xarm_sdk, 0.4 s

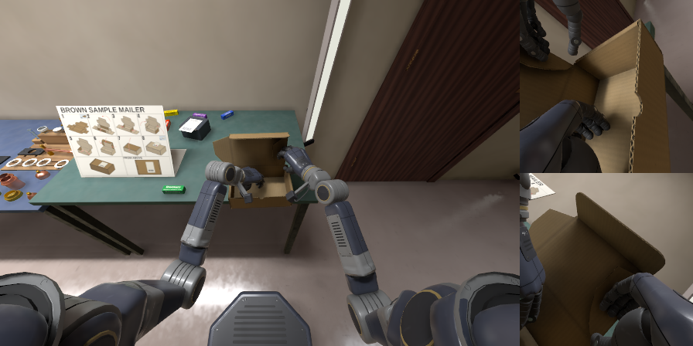R 579 -92 906, 62 24 -75, 64 39 66, 31, tips 15 24 125, 21 71 126, 4 69 125, -13 71 122, -27 72 109. L 530 32 797, 13 8 -99, -63 78 -2, 63, tips 13 -6 124, 21 -84 125, 4 -85 125, -13 -86 122, -28 -88 109. Base. Head 0 49. Camera 107 -2 1382, 66 0 -75, 0 -100 0
right.set_servo_cartesian([579.3, -92.5, 905.9, 138.6, 5.0, 117.0])
right.set_gripper_position(274)
right.move_thumb(15.3, 24.0, 124.6)
right.move_index(21.5, 70.7, 125.8)
right.move_middle(4.0, 69.2, 124.8)
right.move_ring(-12.8, 70.6, 121.7)
right.move_little(-27.1, 72.2, 109.1)
left.set_servo_cartesian([529.5, 32.0, 797.4, -178.9, 8.8, -141.0])
left.set_gripper_position(558)
left.move_thumb(13.1, -6.1, 124.0)
left.move_index(21.2, -83.6, 124.8)
left.move_middle(3.7, -84.7, 125.2)
left.move_ring(-12.6, -85.9, 121.8)
left.move_little(-27.7, -87.7, 109.2)
base.move(0.0, 0.0, 0.0)
head.move(0.0, 48.7)

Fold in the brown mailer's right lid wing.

right.set_servo_cartesian([609.4, -75.7, 898.7, 138.9, 8.0, 106.1])
right.set_gripper_position(289)
right.move_thumb(15.4, 23.8, 124.6)
right.move_index(21.8, 72.4, 126.1)
right.move_middle(4.1, 70.8, 125.2)
right.move_ring(-12.8, 71.4, 121.7)
right.move_little(-27.2, 72.9, 109.1)
left.set_servo_cartesian([528.5, 34.4, 784.1, -178.8, 8.3, -141.2])
left.set_gripper_position(546)
left.move_thumb(15.1, -8.5, 124.6)
left.move_index(21.3, -84.6, 125.0)
left.move_middle(3.7, -84.9, 125.2)
left.move_ring(-12.5, -86.1, 121.8)
left.move_little(-27.6, -87.7, 109.2)
head.move(-0.2, 48.7)
